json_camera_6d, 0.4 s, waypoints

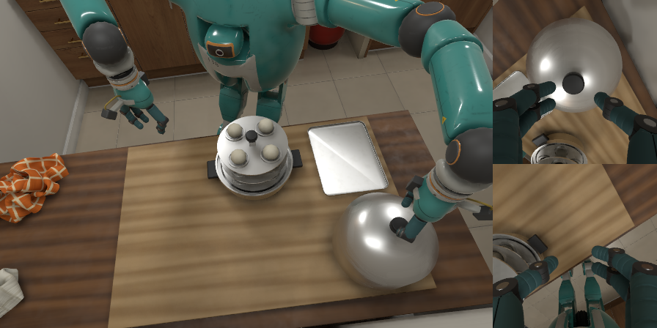R -236 -97 721, 6 50 86, -89 -37 28, 41, tips 0 -29 145, 12 28 146, -12 28 147. L 317 107 572, 8 50 86, -53 75 -39, 47, tips 0 33 146, 12 -31 147, -12 -32 146. Base. Camera 805, -7 -50 -86
{"right": {"position": [-0.236, -0.097, 0.721], "rotation": [-0.460, 0.782, -0.421, -0.886, -0.371, 0.278], "gripper": 0.041, "thumb": [0.000, -0.029, 0.145], "index": [0.012, 0.028, 0.146], "middle": [-0.012, 0.028, 0.147]}, "left": {"position": [0.317, 0.107, 0.572], "rotation": [0.844, 0.426, -0.325, -0.530, 0.755, -0.387], "gripper": 0.047, "thumb": [0.000, 0.033, 0.146], "index": [0.012, -0.031, 0.147], "middle": [-0.012, -0.032, 0.146]}, "base": [0.000, 0.000, 0.000]}

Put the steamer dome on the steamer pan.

{"right": {"position": [-0.236, -0.097, 0.721], "rotation": [-0.460, 0.782, -0.421, -0.886, -0.371, 0.278], "gripper": 0.040, "thumb": [0.000, -0.030, 0.145], "index": [0.012, 0.028, 0.146], "middle": [-0.012, 0.029, 0.147]}, "left": {"position": [0.323, 0.127, 0.610], "rotation": [0.845, 0.432, -0.315, -0.530, 0.754, -0.388], "gripper": 0.047, "thumb": [0.000, 0.032, 0.146], "index": [0.012, -0.031, 0.147], "middle": [-0.012, -0.031, 0.146]}, "base": [0.000, 0.000, 0.000]}
